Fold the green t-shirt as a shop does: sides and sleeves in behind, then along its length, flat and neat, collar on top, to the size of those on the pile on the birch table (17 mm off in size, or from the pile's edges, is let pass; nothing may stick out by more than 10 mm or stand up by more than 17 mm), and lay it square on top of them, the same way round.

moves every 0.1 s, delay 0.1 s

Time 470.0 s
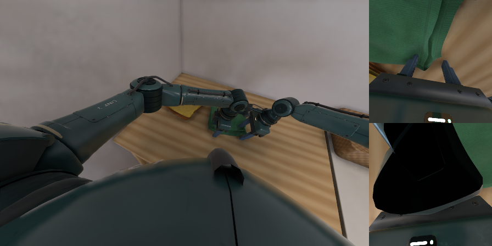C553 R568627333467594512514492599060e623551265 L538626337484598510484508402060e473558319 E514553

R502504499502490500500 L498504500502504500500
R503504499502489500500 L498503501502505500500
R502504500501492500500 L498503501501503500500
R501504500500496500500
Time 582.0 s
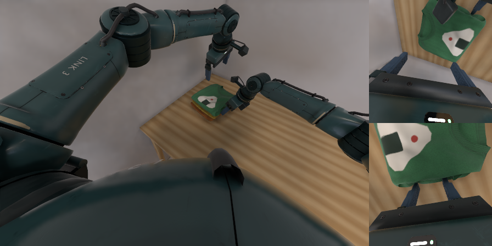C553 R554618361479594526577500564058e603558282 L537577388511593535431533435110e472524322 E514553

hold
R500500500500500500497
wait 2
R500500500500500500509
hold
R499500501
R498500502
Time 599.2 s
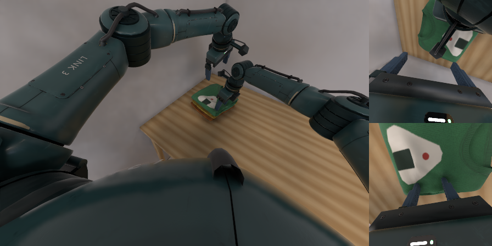C553 R546616367488599513572500569054e587552293 L537576388511593535431533435110e472524322 E514553

hold
R500500500
R500497500
R500495499
R500493500
R500492500
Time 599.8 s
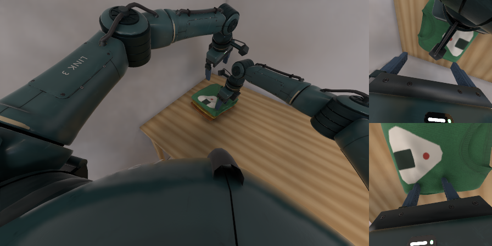C553 R546614366488599512572500569054e588551293 L537576388511593535431533435110e472524322 E514553

R500491500
R500491500
R500491500
R501491499500501501500
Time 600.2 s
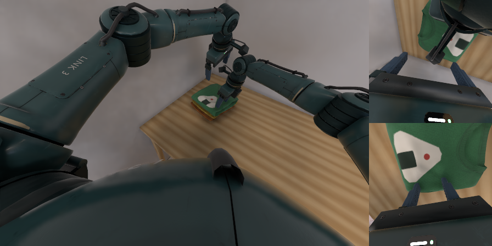C553 R546610366488599512572500569054e588549293 L537576388511593535431533435110e472524322 E514553

R501491499501501501507
R502492499503500503500
R503492499506500505510
R506492498508500507500
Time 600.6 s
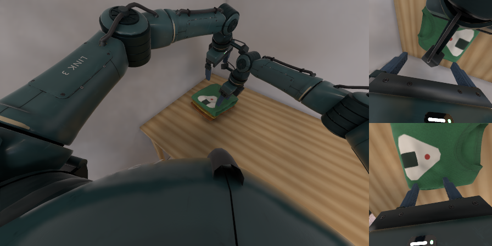C553 R547606366485598516573500568066e591548292 L537576388511593535431533435110e472524322 E514553

R508492496508500507508
R510492495508500507500
R511493495508500508507
R512494495508500508500
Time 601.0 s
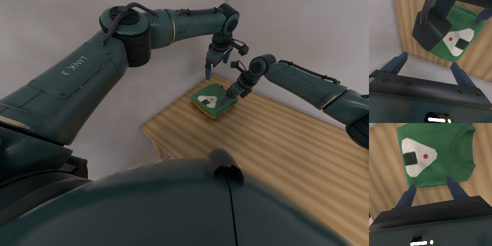C553 R550603364475593528573500568081e602550286 L537576388511593535431533435110e472524322 E514553

R513496494509500508506
R512497494509500508500
R511499494509500508504e519506478
R510500495510500509500
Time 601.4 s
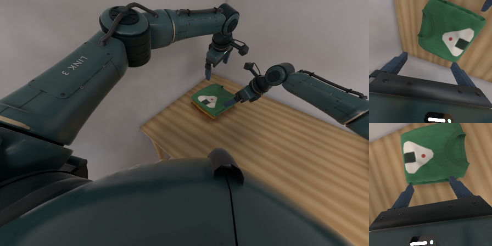C553 R556601362463584539573500568093e613553276 L537576388511593535431533435110e472524322 E514553

R510500495510500510504
R510501495510500509500
R510501496509500508503
R509501495509500508500
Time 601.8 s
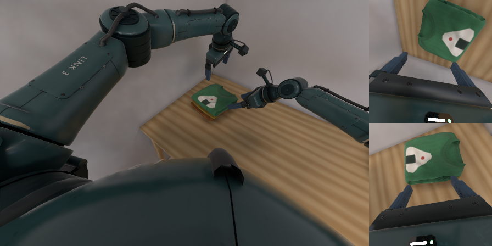C553 R560601360452572551573500568101e620557266 L537577388511593535431533435110e472524322 E514553

R509501495509500509503
R509502495509500508500
R509502496508500507503
R508502496507500507500
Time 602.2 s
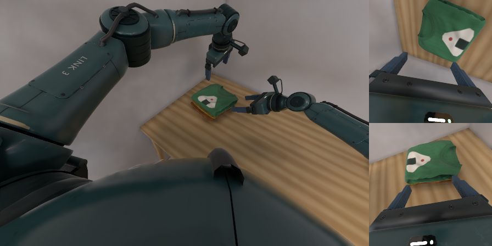C553 R564602358444558560573500568107e624562256 L537577388511593535431533435110e472524322 E514553

R507502497507500506500
R506503497507500506500
R506503497506500505503
R506503497505500504500
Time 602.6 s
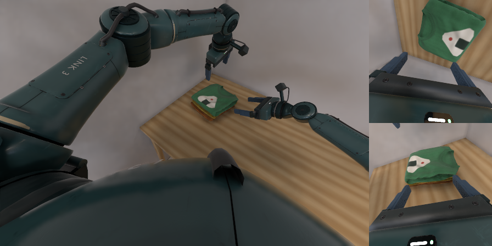C553 R567603356439546565573500568110e624567250 L537577388511593535431533435110e472524322 E514553

R504502497504500504500
R502501498
hold
hold
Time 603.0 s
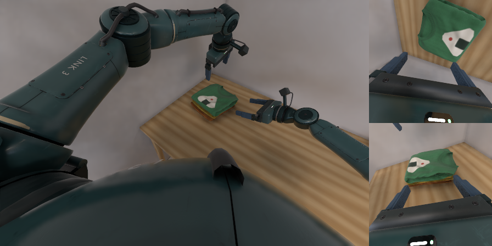C553 R569604355437540567573500568110e624571247 L537577388511593535431533435110e472524322 E514553

hold
R499498500498500498500
R499495500496500496500
R499493501495500495500
R499492500494500494500e506479509
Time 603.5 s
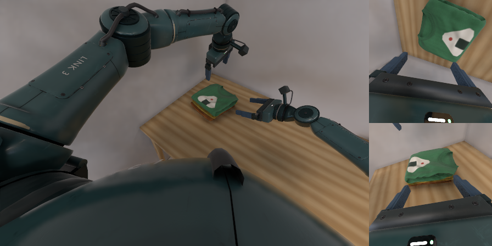C553 R569603355439544566573500568110e625568248 L537577388511593535431533435110e472524322 E514553

R498491500493500492500e505478510
R498489500492501491500e503480511
R498489500491501491500e501482513
R498488500491500491500
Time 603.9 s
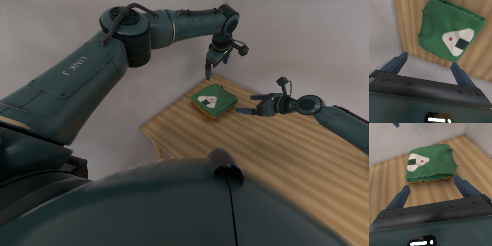C553 R568599356445557561573498568110e626560252 L537577388511593535431533435110e472524322 E514553

R498488500491500490500
R498488500490501490500
R498487500490501489500
R498487500490500489500
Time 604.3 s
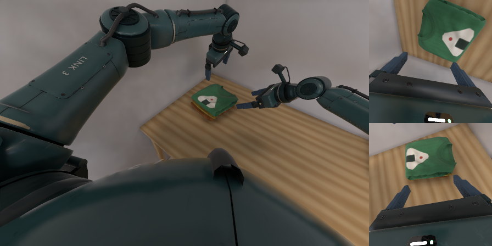C553 R567593356455572552574497568110e625553259 L537577388511593535431532435110e472524322 E514553

R498487501490500490500
R498487501490501490500
R498487500491501490500
R498487500491500490500
